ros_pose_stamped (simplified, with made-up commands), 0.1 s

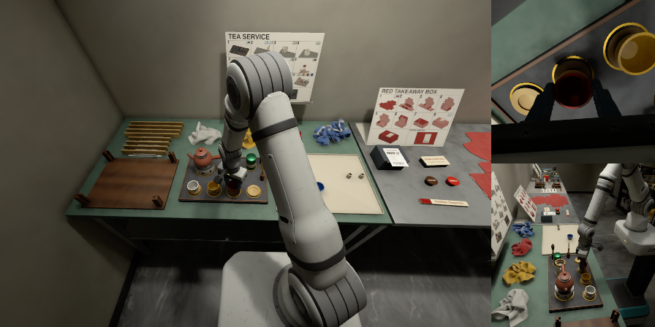R 475 216 68, -1 0 -100, 43 90 -1, 48. Base. Camera -1 152 806, 63 1 -78, 2 -100 0
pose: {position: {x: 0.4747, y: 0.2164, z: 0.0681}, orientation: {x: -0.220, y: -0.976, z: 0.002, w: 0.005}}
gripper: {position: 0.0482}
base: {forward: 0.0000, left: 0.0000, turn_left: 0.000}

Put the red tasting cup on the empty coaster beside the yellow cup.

pose: {position: {x: 0.4758, y: 0.2159, z: 0.0595}, orientation: {x: -0.223, y: -0.975, z: 0.000, w: 0.007}}
gripper: {position: 0.0383}
base: {forward: 0.0002, left: 0.0000, turn_left: 0.000}
